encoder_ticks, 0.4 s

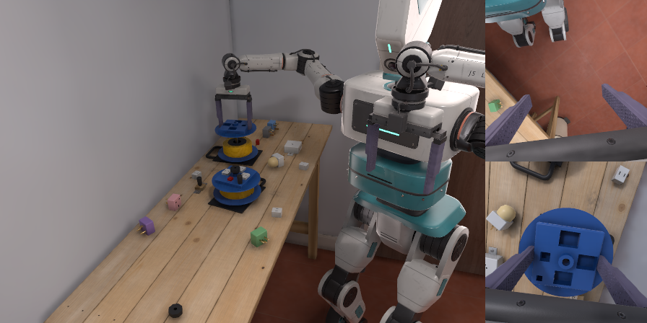R joints 79 126 -75 96 -83 95 -62, 136 -667 152, 1 0 -100, 54 -84 0, 112. L joints 141 40 -103 110 133 -97 68, 337 158 325, 0 0 -100, 0 100 0, 128. Torso joints 319. Base. Camera 1082 537 794, -55 -69 -47, -75 65 -7
2945,3487,1195,3137,1107,3129,1342,112,3648,2507,875,3297,3556,944,2818,128,319,0,0,2048

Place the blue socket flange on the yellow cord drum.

2949,3507,1163,3110,1105,3106,1334,102,3648,2507,875,3298,3556,944,2818,128,319,0,0,2048
